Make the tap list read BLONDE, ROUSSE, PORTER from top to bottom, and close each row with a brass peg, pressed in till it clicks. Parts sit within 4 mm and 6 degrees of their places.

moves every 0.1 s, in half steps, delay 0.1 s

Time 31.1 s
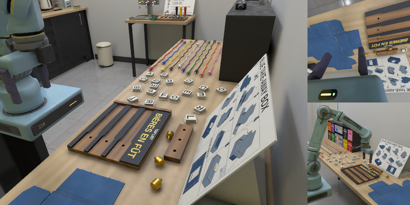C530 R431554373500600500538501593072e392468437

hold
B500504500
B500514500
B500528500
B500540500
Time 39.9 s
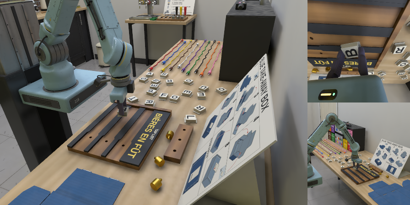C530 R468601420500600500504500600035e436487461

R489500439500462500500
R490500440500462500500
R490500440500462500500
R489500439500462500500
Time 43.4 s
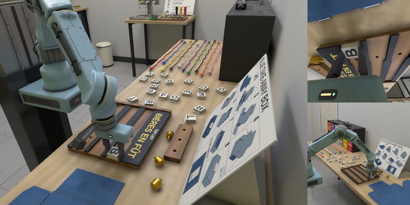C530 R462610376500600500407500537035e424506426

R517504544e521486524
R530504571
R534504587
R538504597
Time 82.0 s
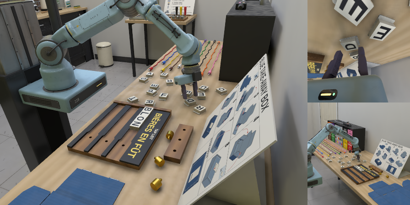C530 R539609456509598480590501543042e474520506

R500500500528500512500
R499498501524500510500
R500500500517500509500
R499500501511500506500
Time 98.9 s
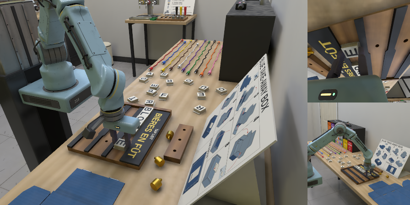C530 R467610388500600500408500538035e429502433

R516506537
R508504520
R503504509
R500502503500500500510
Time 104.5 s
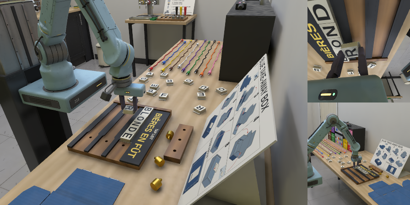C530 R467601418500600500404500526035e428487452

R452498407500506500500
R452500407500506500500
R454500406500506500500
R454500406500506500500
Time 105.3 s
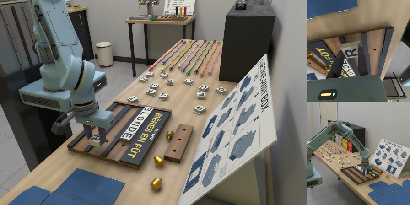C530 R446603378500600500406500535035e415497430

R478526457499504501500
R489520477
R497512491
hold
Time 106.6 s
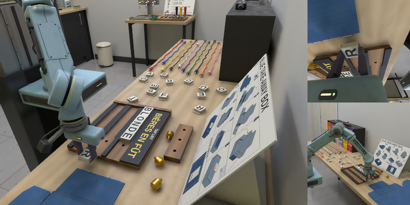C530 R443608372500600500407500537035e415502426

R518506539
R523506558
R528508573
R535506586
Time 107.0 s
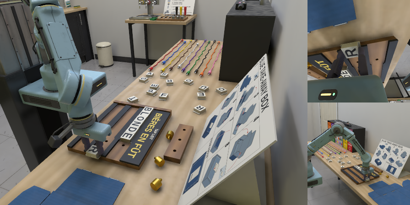C530 R448610383500600500408500538035e419498431

R538506594
R540504600
R540504600
R540504600
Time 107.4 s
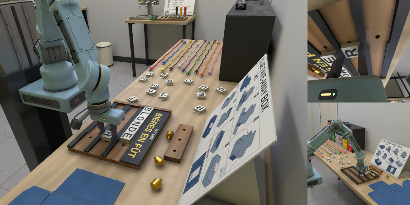C530 R455610400500600500408500538035e424494439

R539504601
R539504598e540486559
R539504596
R536504593
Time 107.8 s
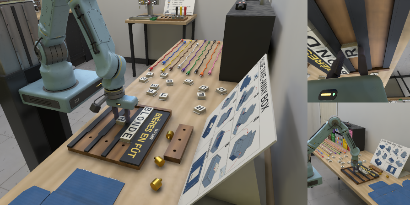C530 R464610422500600500408500538035e431489451

R532504583
R523504558
R514504531
R505504511
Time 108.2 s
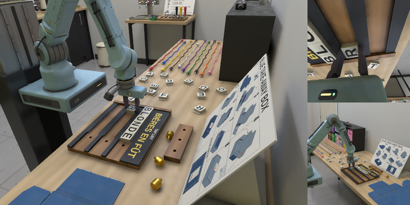C530 R471610439500600500407500538035e437487462

R503502503500500500510
R500502500500500500507
hold
hold
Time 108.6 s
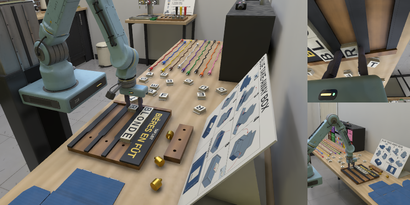C530 R472610440500600500407500538044e437487462

hold
hold
R503484503500502500500
R510468507503504500500
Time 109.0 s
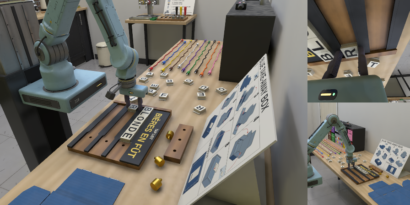C530 R472609441500600500408500539042e437487463

R541468522504510499500
R577478534507518496500
R594490543507520496500
R595494542507520496500
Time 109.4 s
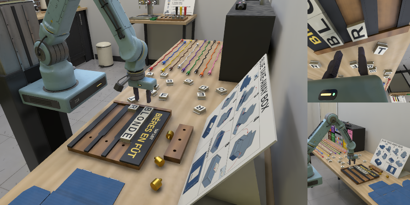C530 R483604446502600504412500547042e438486466

R595498542507518496500
R595500542507518496500
R593500541506520494500e546530525
R594500540507520493500e546532528
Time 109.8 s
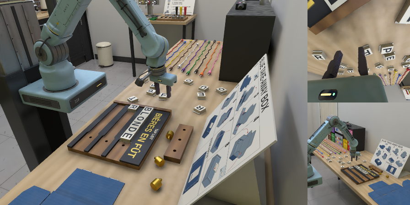C530 R504603455506599509420500559042e447492470

R595498542507520493500e543536525
R594500540506520494500
R595500542506520494500
R595500542506520494500
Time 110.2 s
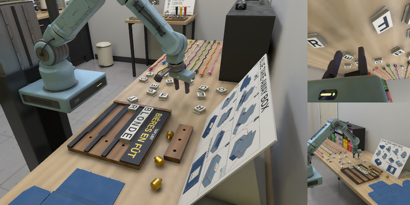C530 R528603465513598512431500572042e460502477

R595500542506520492500
R595498542506518492500
R594500540504518493500
R593502539504520493500
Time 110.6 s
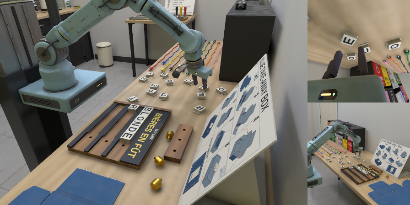C530 R549603473519597514442500582042e469514483

R593504539504520493500
R588508537503518492500
R572516531503516492500
R551520521503512494500
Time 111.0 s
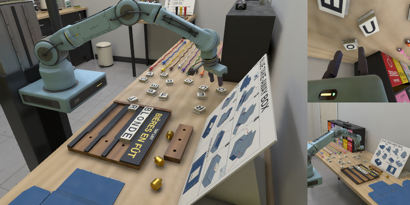C530 R567605481526596514454500589042e477530488

R527516508
R510510502500502497500
hold
R500502500500502500500
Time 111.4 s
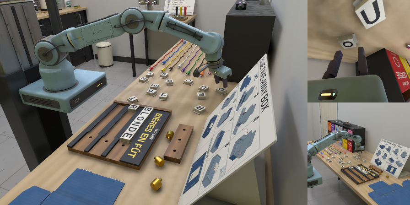C530 R571607482528595513457500590042e479535489

hold
hold
hold
R504514496
R507528493
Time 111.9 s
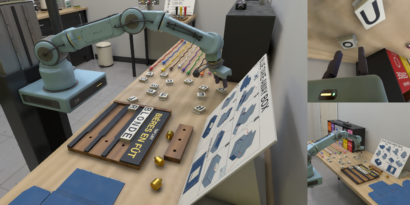C530 R571608483528595513457500591042e479535489

R504530493
R503520497
R500510500
hold
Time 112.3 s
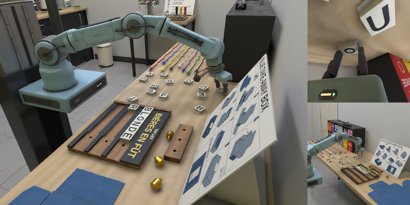C530 R572613481528595513457500590042e481540488

hold
R500500500500502500460
R500502500500502500460
R500500500500500500460
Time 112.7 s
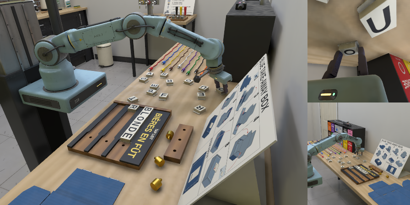C530 R572613481528595513458500591041e481540488

hold
hold
hold
hold
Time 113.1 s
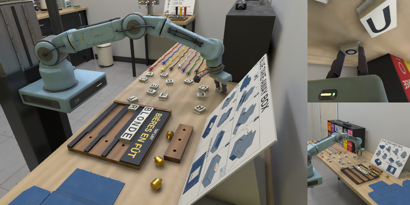C530 R572613481528595513458500591035e481540488

hold
R500480500500502500500
R496460496500506500500
R478446480500518500500
R460448458500530500500
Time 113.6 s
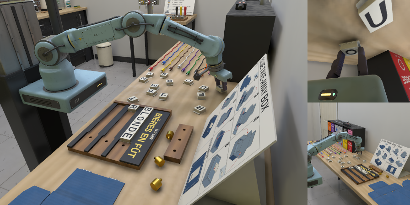C530 R572609481529595513460500592035e480537489

R445460442500536500500
R438480438500538500500
R435494435499538501500e470438501
R433496434499538501500e473448501
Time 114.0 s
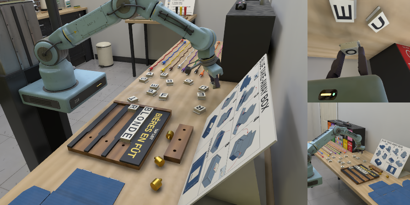C530 R559601468531595504488500599035e471516488

R435500435500536500500e473456495
R435500435500536500500
R433500434501538501500
R433500434501538501500
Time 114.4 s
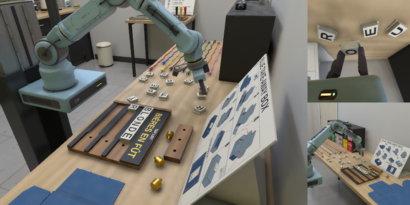C530 R544600454531595495516500599035e465507486

R432500432499536501500
R432500435499536501500
R433500436500538500500
R433502434500538500500
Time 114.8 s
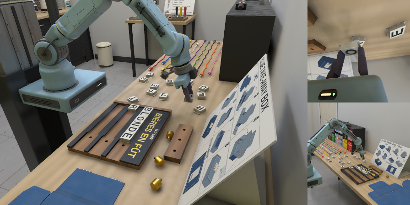C530 R531600441529595488540500592035e462502484

R433500434500536500500
R432500435500536500500
R433500436500536500500
R435500435499538501500
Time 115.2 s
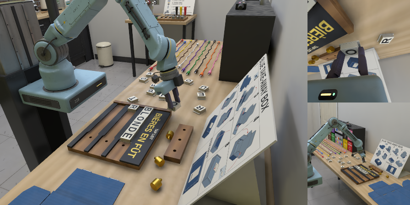C530 R514601425524595479567499574035e457498480

R433500434500538503500
R432500435501538501500e499502487
R432500435500536500500
R432500435500536500500
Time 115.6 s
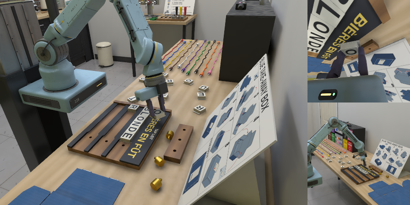C530 R501601413517595474584500555035e457499478

R431500436500538500500
R431500436500538500500
R433500436499536501500
R432500435499536501500
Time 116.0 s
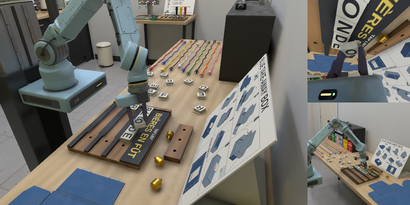C530 R483601397508595470597500526035e456500471

R433500436500538500500
R432500435500538500500
R431502436500536500500
R432502438500536500500
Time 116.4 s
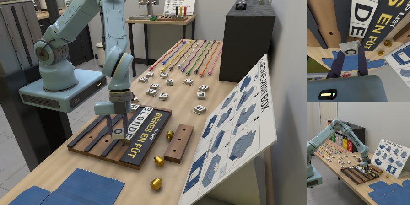C530 R470601385500595469600500501035e456503465

R432506438500538500500
R439514442500534500500e506538461
R453520457500528500500
R468524470500522500500
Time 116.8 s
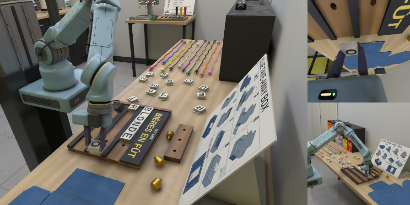C530 R454603370491595470596500472035e457511455

R482518484499514501500
R496510496
R501504501
hold
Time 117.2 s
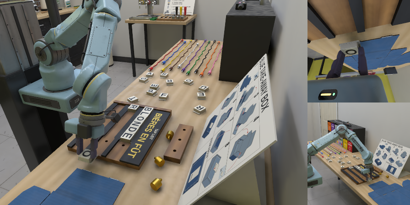C530 R451606367488595471593500464035e458515453

hold
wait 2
R500508506
R503514514
R508512526
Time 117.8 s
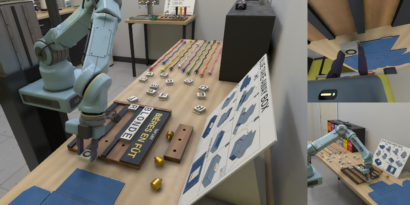C530 R451607368488595471593500464035e458515453

R513508537501502499500
R516508543
R515508538
R509506524
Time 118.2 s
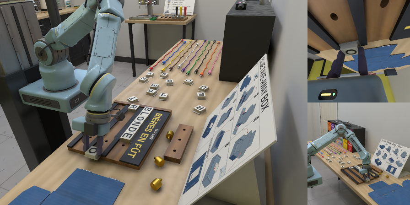C530 R454609376489595471593500463035e461513459

hold
hold
hold
hold
R508506523
